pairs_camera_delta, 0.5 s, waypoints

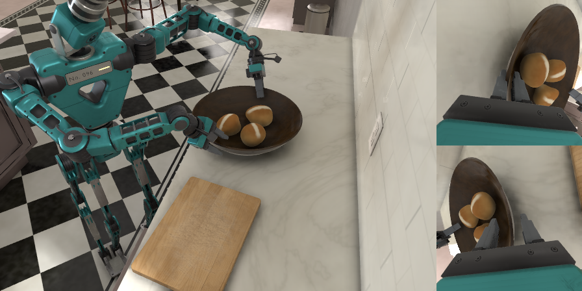R 7 -4 1155, 61 37 70, -36 92 -17, 48. L 177 -210 1411, 15 98 10, -28 14 -95, 15. Camera 866, 0 -74 -67

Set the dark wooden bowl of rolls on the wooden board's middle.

R: position x=+18 y=+11 z=+20 rotation rx=-0.1 ry=+0.2 rz=-0.1 | L: position x=-3 y=+4 z=-3 rotation rx=-1.4 ry=+0.4 rz=+1.0 grip=-15
